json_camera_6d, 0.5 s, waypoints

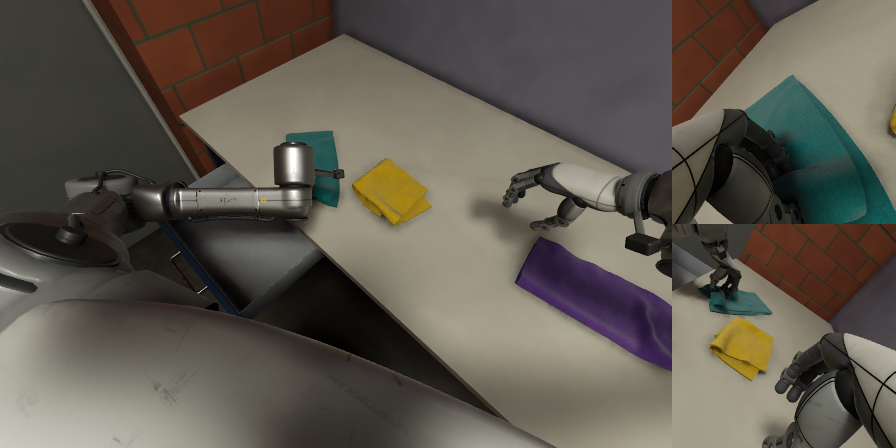R 359 -23 535, -8 41 91, -53 -79 31, 45, tips 14 20 134, 25 81 135, 6 81 135, -12 82 131. L -75 -103 758, 0 50 86, 11 86 -50, 32, tips 15 -28 134, 25 -75 135, 7 -77 135, -11 -71 131. Base. Head 22 58. Camera 1430, 0 -53 -85
{"right": {"position": [0.359, -0.023, 0.535], "rotation": [-0.842, 0.461, -0.281, -0.534, -0.787, 0.308], "gripper": 0.045, "thumb": [0.014, 0.020, 0.134], "index": [0.025, 0.081, 0.135], "middle": [0.006, 0.081, 0.135], "ring": [-0.012, 0.082, 0.131]}, "left": {"position": [-0.075, -0.103, 0.758], "rotation": [0.994, -0.094, 0.059, 0.111, 0.860, -0.499], "gripper": 0.032, "thumb": [0.015, -0.028, 0.134], "index": [0.025, -0.075, 0.135], "middle": [0.007, -0.077, 0.135], "ring": [-0.011, -0.071, 0.131]}, "base": [0.000, 0.000, 0.000], "head": [0.384, 1.011]}

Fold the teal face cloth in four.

{"right": {"position": [0.359, -0.023, 0.535], "rotation": [-0.837, 0.464, -0.289, -0.541, -0.780, 0.315], "gripper": 0.045, "thumb": [0.013, 0.020, 0.134], "index": [0.025, 0.081, 0.135], "middle": [0.006, 0.081, 0.135], "ring": [-0.012, 0.082, 0.131]}, "left": {"position": [-0.124, -0.101, 0.758], "rotation": [0.994, 0.091, -0.057, -0.108, 0.859, -0.501], "gripper": 0.032, "thumb": [0.014, -0.028, 0.134], "index": [0.025, -0.075, 0.135], "middle": [0.007, -0.077, 0.135], "ring": [-0.011, -0.072, 0.131]}, "base": [0.000, 0.000, 0.000], "head": [0.383, 1.011]}
